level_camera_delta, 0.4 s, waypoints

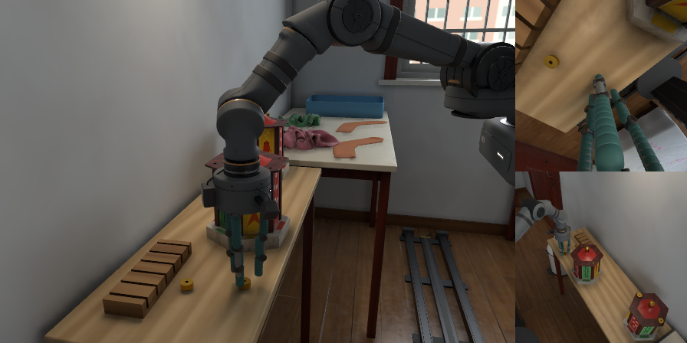R -30 417 664, 0 100 1, 27 -1 96, 39. Base. Camera 1214, 0 31 95, 100 1 0

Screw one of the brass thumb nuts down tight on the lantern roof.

R499520500499500500479 B500500500
